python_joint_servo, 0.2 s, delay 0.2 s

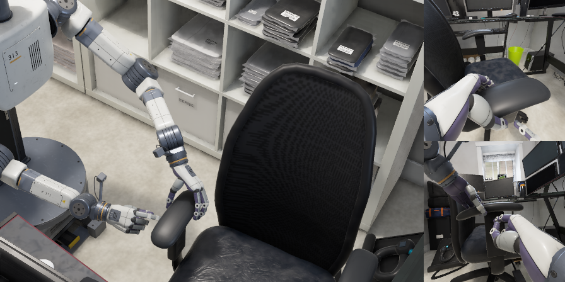R joints 4 -6 -9 77 -38 9 73, 622 -39 513, 66 59 -46, 72 -35 60, 0, tips 33 78 94, 29 110 121, 6 40 64, -10 37 59, -22 37 54. L joints 50 15 -54 69 34 -43 61, 714 -9 595, 11 -56 -82, -99 -9 -7, 80, tips 15 1 124, 21 -93 125, 4 -96 125, -12 -96 122, -28 -98 106. Torso joints 432. Camera 1382 -1069 2181, -34 61 -71, 85 53 5
right.servo_j([0.064, -0.105, -0.158, 1.346, -0.660, 0.162, 1.275])
right.gripper.move(0.000)
right.move_thumb(0.033, 0.078, 0.094)
right.move_index(0.029, 0.110, 0.121)
right.move_middle(0.006, 0.040, 0.064)
right.move_ring(-0.010, 0.037, 0.059)
right.move_little(-0.022, 0.037, 0.054)
left.servo_j([0.873, 0.258, -0.938, 1.205, 0.597, -0.753, 1.057])
left.gripper.move(0.080)
left.move_thumb(0.015, 0.001, 0.124)
left.move_index(0.021, -0.093, 0.125)
left.move_middle(0.004, -0.096, 0.125)
left.move_ring(-0.012, -0.096, 0.122)
left.move_little(-0.028, -0.098, 0.106)
torso.move(0.432)

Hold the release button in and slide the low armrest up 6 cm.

right.servo_j([0.119, -0.103, -0.162, 1.284, -0.587, 0.164, 1.213])
right.move_thumb(0.033, 0.079, 0.094)
right.move_index(0.029, 0.111, 0.121)
right.move_little(-0.021, 0.037, 0.055)
left.servo_j([0.871, 0.256, -0.938, 1.206, 0.593, -0.752, 1.059])
left.gripper.move(0.074)
left.move_thumb(0.014, -0.001, 0.124)
left.move_index(0.021, -0.092, 0.125)
left.move_middle(0.004, -0.087, 0.125)
left.move_ring(-0.012, -0.088, 0.122)
